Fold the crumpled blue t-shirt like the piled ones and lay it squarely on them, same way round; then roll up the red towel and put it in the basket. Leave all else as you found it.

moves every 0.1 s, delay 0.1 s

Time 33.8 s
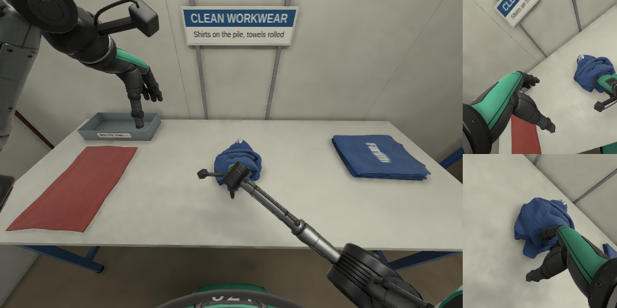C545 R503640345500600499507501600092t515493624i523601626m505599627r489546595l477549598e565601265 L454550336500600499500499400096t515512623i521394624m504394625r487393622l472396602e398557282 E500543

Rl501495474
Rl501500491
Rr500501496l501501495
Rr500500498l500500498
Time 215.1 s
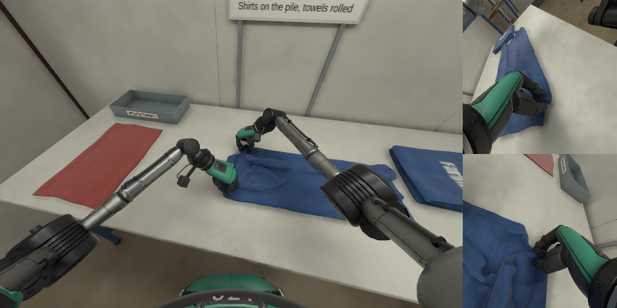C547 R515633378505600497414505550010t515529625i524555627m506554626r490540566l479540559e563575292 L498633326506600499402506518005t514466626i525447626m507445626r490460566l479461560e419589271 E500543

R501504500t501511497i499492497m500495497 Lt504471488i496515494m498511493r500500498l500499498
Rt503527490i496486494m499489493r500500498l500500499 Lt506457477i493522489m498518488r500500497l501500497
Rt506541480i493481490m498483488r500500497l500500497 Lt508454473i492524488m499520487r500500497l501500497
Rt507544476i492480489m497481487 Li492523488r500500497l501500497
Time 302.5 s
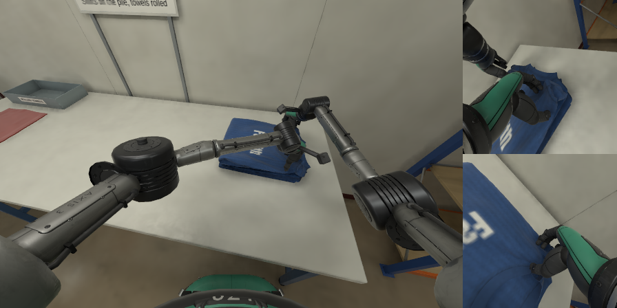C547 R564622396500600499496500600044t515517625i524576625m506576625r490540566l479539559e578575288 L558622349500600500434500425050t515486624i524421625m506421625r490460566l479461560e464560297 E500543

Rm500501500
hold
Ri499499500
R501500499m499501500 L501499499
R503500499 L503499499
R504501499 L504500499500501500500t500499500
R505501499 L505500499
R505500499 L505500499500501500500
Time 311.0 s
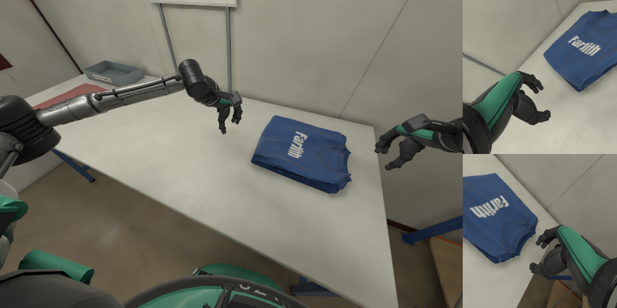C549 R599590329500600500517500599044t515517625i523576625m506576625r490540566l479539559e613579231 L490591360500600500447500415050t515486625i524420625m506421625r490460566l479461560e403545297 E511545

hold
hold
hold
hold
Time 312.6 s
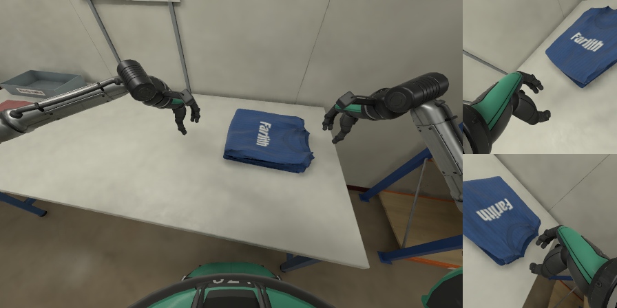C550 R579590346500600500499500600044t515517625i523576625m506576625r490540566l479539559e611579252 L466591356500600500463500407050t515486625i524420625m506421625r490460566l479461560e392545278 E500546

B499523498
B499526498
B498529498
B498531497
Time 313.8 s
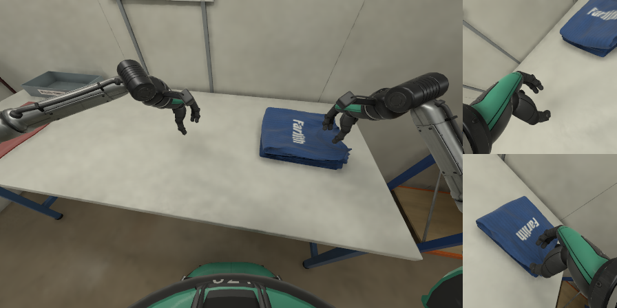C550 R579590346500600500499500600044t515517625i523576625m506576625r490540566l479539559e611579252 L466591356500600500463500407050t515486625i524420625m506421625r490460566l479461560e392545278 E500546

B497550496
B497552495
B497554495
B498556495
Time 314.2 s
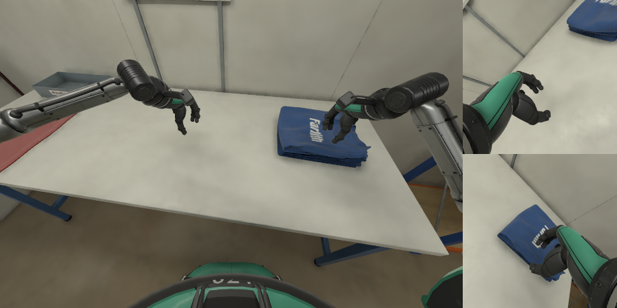C550 R579590346500600500499500600044t515517625i523576625m506576625r490540566l479539559e611579252 L466591356500600500463500407050t515486625i524420625m506421625r490460566l479461560e392545278 E500546

B497557496
B497558496
B497559495
B497561494
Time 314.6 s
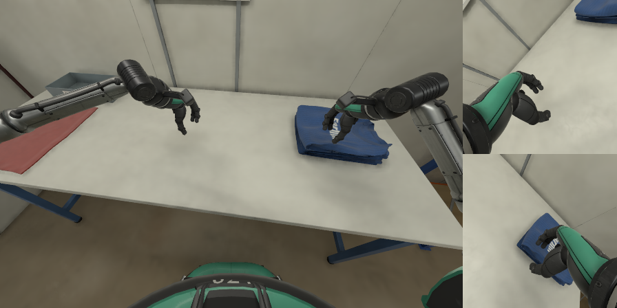C550 R579590345500600500499500600044t515517625i523576625m506576625r490540566l479539559e611579252 L466591356500600500463500407050t515486625i524420625m506421625r490460566l479461560e392545278 E500546

B497562495
B497563495
B497563495
B497564494
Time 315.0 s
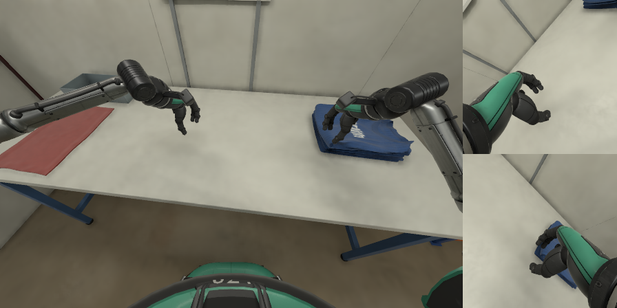C550 R579590346500600500499500600044t515517625i523576625m506576625r490540566l479539559e611579252 L466591356500600500463500407050t515486625i524420625m506421625r490460566l479461560e392545278 E500546

B497565494
B497566495
B497566495
B496566494
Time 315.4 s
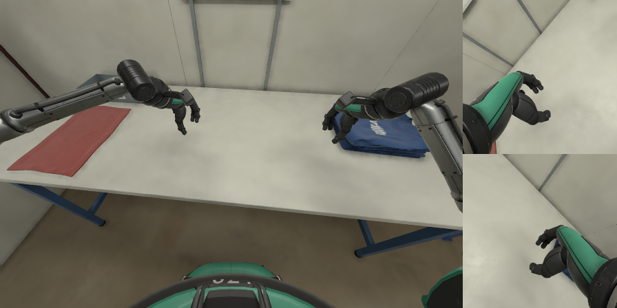C550 R579590346500600500499500600044t515517625i523576625m506576625r490540566l479539559e611579252 L466591356500600500463500407050t515486625i524420625m506421625r490460566l479461560e392545278 E500546

B496566494
B497567495
B497567495
B497566494
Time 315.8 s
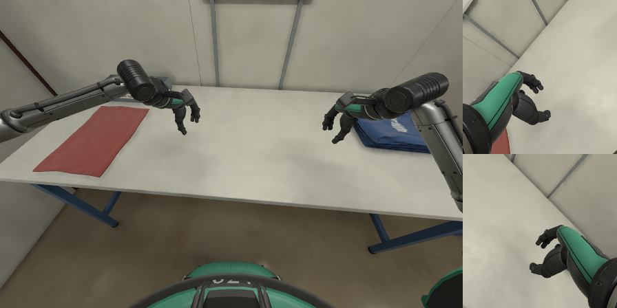C550 R579589346500600500499500600044t515517625i523576625m506576625r490540566l479539559e611579252 L466591356500600500463500407050t515486625i524420625m506421625r490460566l479461560e392545278 E500546

B497566494
B497566495
B496565495
B497564495
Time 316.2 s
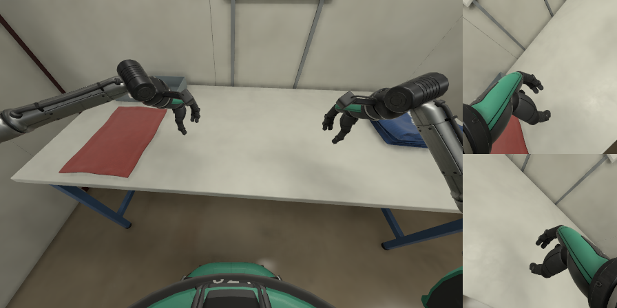C550 R579590346500600500499500600044t515517625i523576625m506576625r490540566l479539559e611579252 L466591356500600500463500407050t515486625i524420625m506421625r490460566l479461560e392545278 E500546

B497564495
B497563495
B497562494
B497561494
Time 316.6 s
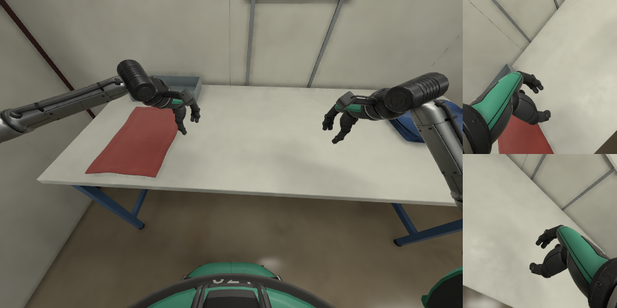C550 R579590346500600500499500600044t515517625i523576625m506576625r490540566l479539559e611579252 L467591356500600500463500407050t515486625i524420625m506421625r490460566l479461560e392545278 E500546

B497560495
B497559496
B497558495
B497556495
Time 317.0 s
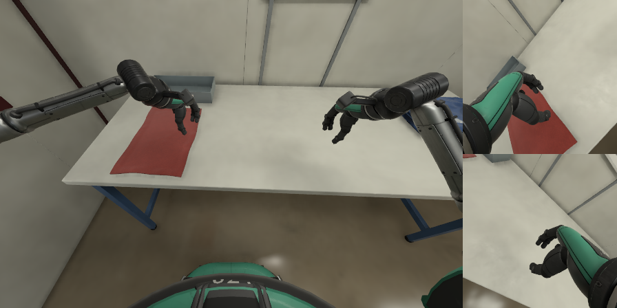C550 R579589346500600500499500600044t515517625i523576625m506576625r490540566l479539559e611579252 L466591356500600500463500407050t515486625i524420625m506421625r490460566l479461560e392545278 E500546

B497554496
B497552496
B498551495
B498549496
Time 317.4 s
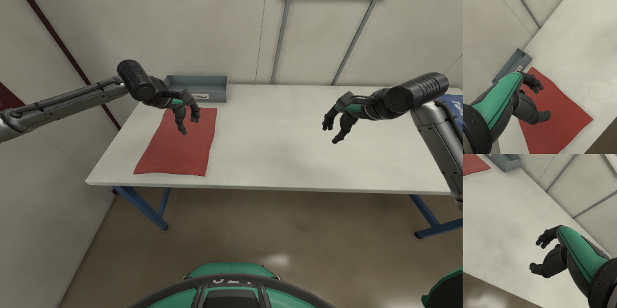C550 R579589346500600500499500600044t515517625i523576625m506576625r490540566l479539559e611579252 L467591356500600500463500407050t515486625i524420625m506421625r490460566l479461560e392545278 E500546

B497548496
B497546496
B498543496
B498541497
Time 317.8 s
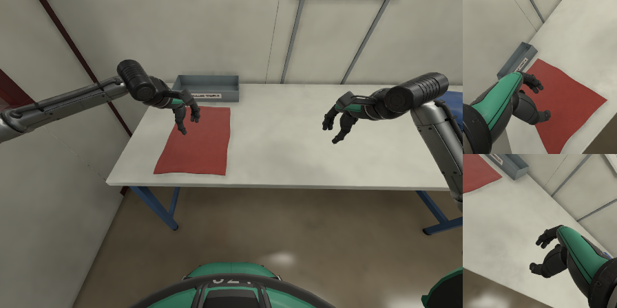C550 R579589346500600500499500600044t515517625i523576625m506576625r490540566l479539559e611579252 L467591356500600500463500407050t515486625i524420625m506421625r490460566l479461560e392545278 E500546

B498539497
B498537497
B499534497
B499532497
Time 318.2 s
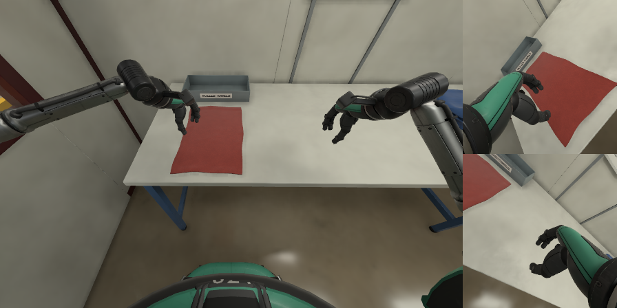C550 R579590346500600500499500600044t515517625i523576625m506576625r490540566l479539559e611579252 L467591356500600500463500407050t515486625i524420625m506421625r490460566l479461560e392545278 E500546

B498529498
B498527498
B499525498
B499522498
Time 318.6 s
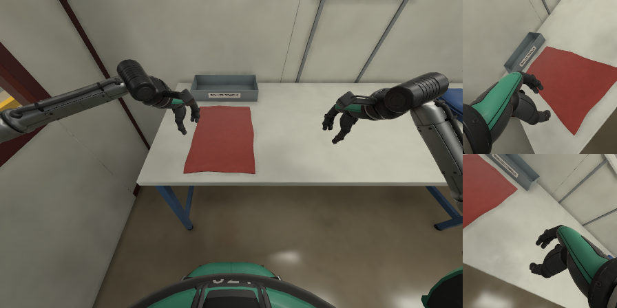C550 R579589346500600500499500600044t515517625i523576625m506576625r490540566l479539559e611579252 L467591356500600500463500407050t515486625i524420625m506421625r490460566l479461560e392545278 E500546

B499519498
B499517499
B499514499
B499511499
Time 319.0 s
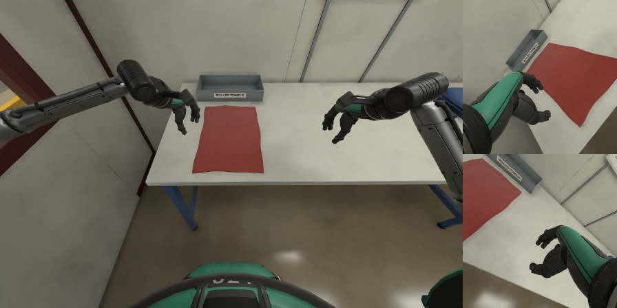C550 R579589346500600500499500600044t515517625i523576625m506576625r490540566l479539559e611579252 L467591356500600500463500407050t515486625i524420625m506421625r490460566l479461560e392545278 E500546

B500508499
B500506500
hold
hold
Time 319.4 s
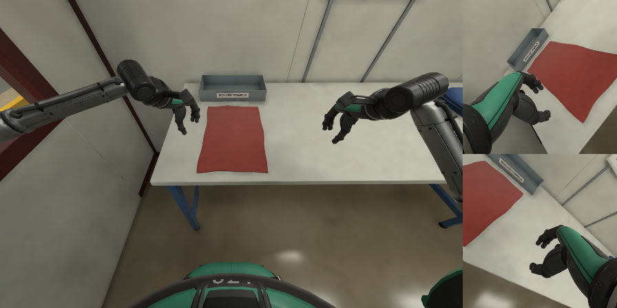C550 R579589346500600500499500600044t515517625i523576625m506576625r490540566l479539559e611579252 L467591356500600500463500407050t515486625i524420625m506421625r490460566l479461560e392545278 E500546

hold
hold
hold
hold
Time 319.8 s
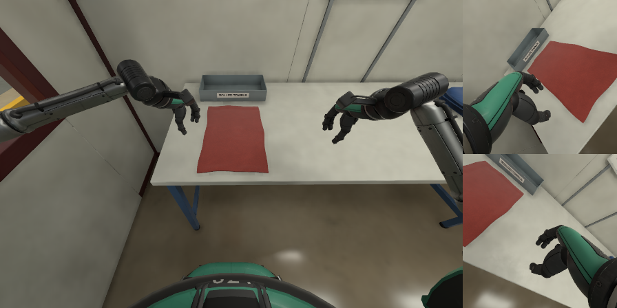C550 R579590346500600500499500600044t515517625i523576625m506576625r490540566l479539559e611579252 L466591356500600500463500407050t515486625i524420625m506421625r490460566l479461560e392545278 E500546

R494502500500499500500t500506500i500495500m500496501 L501502498t500494500i500505500m500505500
R489505499500498501500 L503505497500499499500t500490500i500511500m500510500
R482509499501498501500i500495500m500495500 L505509495t500490499i500505500m500505499r500500499l500500499
R476512499501497501500t500503499m500498499 L506511494501499498500t499500500m500501500r500501500l500499500
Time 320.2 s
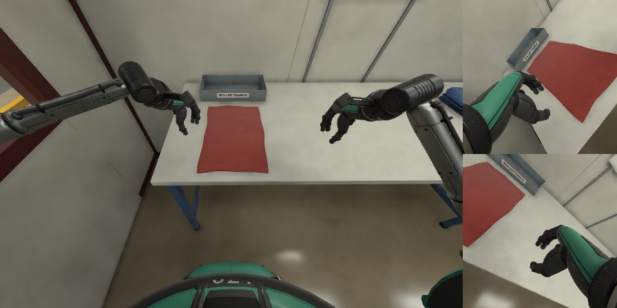C550 R577591345500600500497500600036t515521625i523572625m506573626r490540566l479539559e610580252 L467592355501600500464500407040t516481625i524426625m506426625r490460566l479461560e392545278 E500546

R471514498501496502500t500512497i500494499m500494498r500500498l500501498 L506513493501498498500t499498500i500503500m500503500r500501500l500500501
R469515498501495502500t500503500i500498500m500498500r499500500l500501500 L506515492501498498500t501488498i499507499m500507499r500500499l500500499
R468516498502495502500t500508498i500495499m500495499r500500498l500500499 L508515491501498498500t500499500i500501500m500501500r500499500l500501500
R468516498502496502500t499495501i500502500m500501501r500500501l500500501 L508515491501498497500t500496499i500501500m500502500
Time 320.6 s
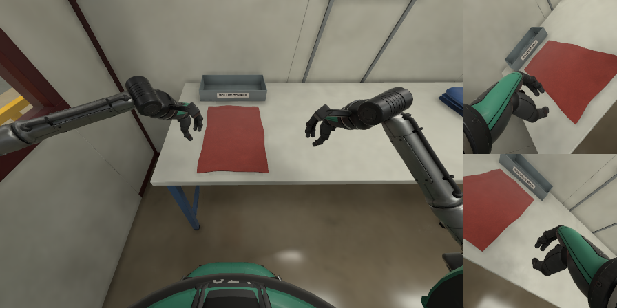C550 R565596345497600501492498600023t516530623i523567625m506568624r490540565l479539558e607583252 L470597352503600502466502406028t515474624i523431625m506431625r490460566l479461560e392548277 E500546

R468516498501496503500 L508515491501498497500t499505501i500499501m500499501l500500501
R469516498501495503500l500500501 L507515491501498498500
R468516498502495502500 L508515491501498498500
R468516498502496502500 L508515492501498498500t500501500
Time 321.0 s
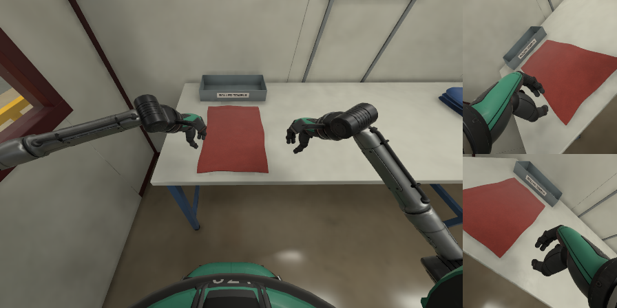C550 R551603344494600503485496599028t515526624i523569625m506569625r490540566l479539559e602588253 L473604348507600503469505405028t515474624i523431626m506431625r490460566l478461560e392552276 E500546

R469515499501496502500 L508516492501498498500
R469516499501496502500 L508515492501498498500
R470517498501496502500 L507517492500498498500
R473519498501496502500 L506519492500499498500e502507498
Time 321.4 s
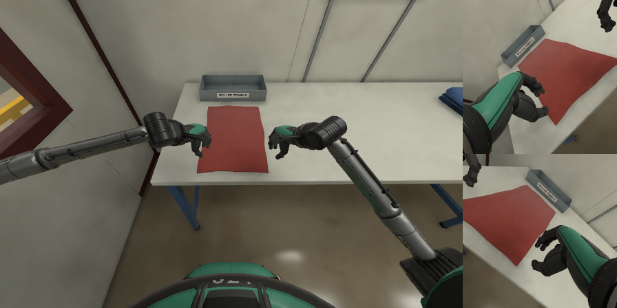C550 R537610343491599504479494598029t514525624i523569625m506569625r490540566l478539559e596592253 L477611345510599505472507404029t515475624i523431626m506431625r490460566l478461560e392556275 E500546

R477522499501497502500 L506522493501499498500e502508498
R481525499501498501500 L505524494
R487526498501498501500 L504525495
R492524499 L502524496
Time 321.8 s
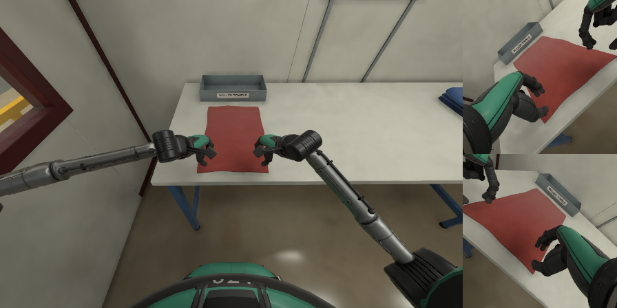C550 R527620343488599505475492596029t514525624i523569625m506569625r490540566l478539559e590596253 L480620342512599506474509404029t515475624i523431626m506431625r490460566l478461560e394560274 E500546

R496520499 L501520497
R498514499 L501514498
R499507500 L500507499
L500502500
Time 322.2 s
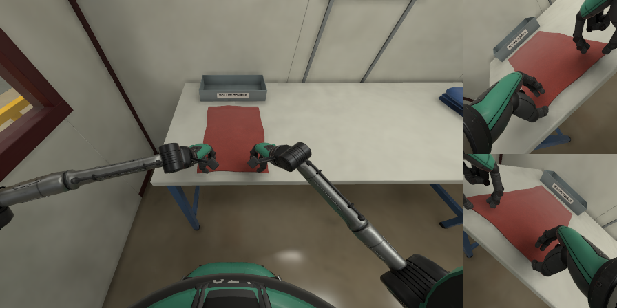C550 R524629342488599505474492596029t514525624i523569625m506569625r490540566l478539559e589597250 L480629341512599505474508404029t515475624i523431626m506431625r490460566l478461560e395564273 E500546

hold
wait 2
R500501499 L500501500
R500503499 L500503500
R500505499 L501504500500499499500
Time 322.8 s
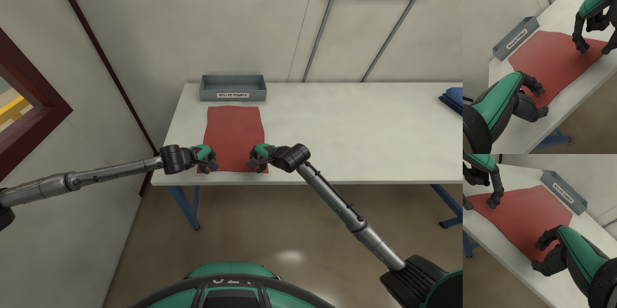C550 R524629342488599506474491596029t514525624i523569625m506569625r490540566l478539559e589597250 L480630341512599506474509404029t515475624i523431626m506431625r490460566l478461560e395564273 E500546

R500505498 L501504500
R500505498 L500504499
R500504498 L500504499
hold
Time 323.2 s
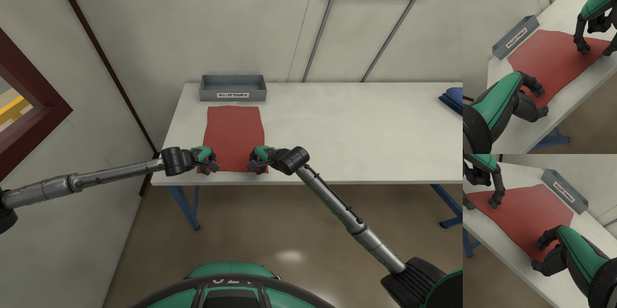C550 R524631342488599506474491596029t514525624i523569625m506569625r490540566l478539559e589598249 L481631341513599506475509404029t515475624i523431626m506431625r490460566l478461560e396565273 E500546

hold
hold
R500501500 L500500500
L500501500
R500502500 L500502500
